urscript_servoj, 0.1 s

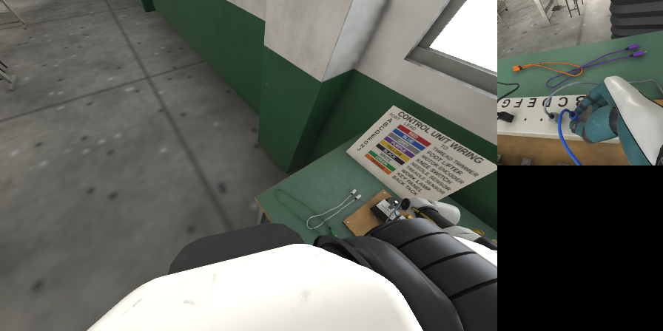R joints -27 58 55 72 -101 -116, -88 -633 88, -72 -25 -65, -18 97 -18, 3, tips 15 35 124, 16 59 126, 7 45 63, -10 43 57, -22 41 51. Torso joints 454. Base. Head -12 57. Camera 56 -21 783, 53 -11 -84, -21 -98 0
servoj([-0.4700, 1.0126, 0.9643, 1.2573, -1.7629, -2.0297])
rq_move(248)
set_thumb([0.015, 0.035, 0.124])
set_index([0.016, 0.059, 0.126])
set_middle([0.007, 0.045, 0.063])
set_ring([-0.010, 0.043, 0.057])
set_little([-0.022, 0.041, 0.051])
set_torso([0.454])
set_base([0.000, 0.000, 0.0000])
set_head([-0.2154, 1.0018])

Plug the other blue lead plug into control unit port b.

servoj([-0.4586, 1.0054, 0.9571, 1.2456, -1.7653, -2.0319])
rq_move(255)
set_thumb([0.016, 0.041, 0.123])
set_index([0.017, 0.051, 0.123])
set_ring([-0.011, 0.042, 0.056])
set_little([-0.022, 0.041, 0.052])
set_base([0.000, 0.000, 0.0003])
